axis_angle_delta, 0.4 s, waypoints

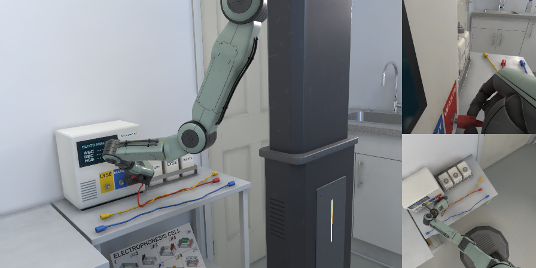R 654 67 64, 53 -9 -85, -16 -99 0, 3, tips 19 41 127, 25 71 130, 8 54 75, -14 52 67. Base. Camera -609 738 550, 76 -62 -21, -64 -77 -5

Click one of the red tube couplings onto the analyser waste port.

position: 2.1 0.2 0.3; rotation: 0.12 -0.08 -0.99 1.3; gripper: 0.0; thumb: 0.6 2.6 -1.4; index: 0.4 -2.5 -1.6; middle: 0.0 0.0 0.0; ring: 0.0 0.0 0.0
base: 0.0 0.0 0.0
